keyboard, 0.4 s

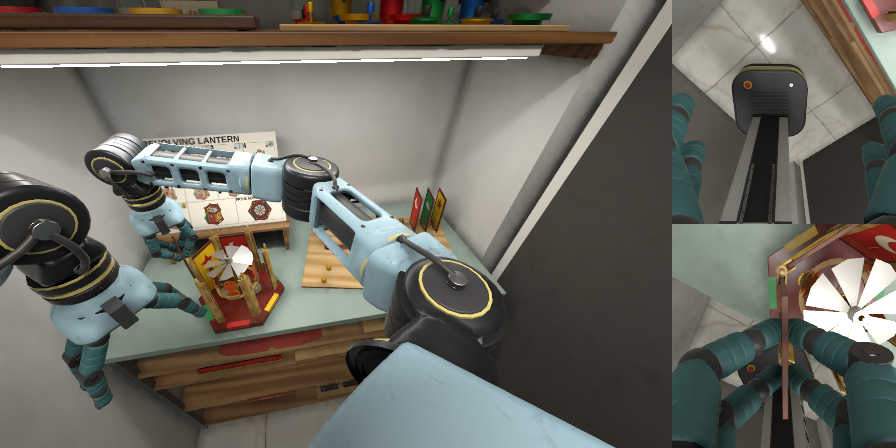R -352 389 383, -3 100 7, 76 -2 65, 0, tips 19 -6 130, 19 7 130, -19 7 131, -19 -6 131. L -261 343 158, 0 100 0, 50 0 86, 112, tips 19 66 131, 19 -66 131, -19 -66 131, -19 66 131. Base. Head -60 39. Camera 1457, 0 63 77, 100 0 0

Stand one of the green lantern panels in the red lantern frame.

R> f57
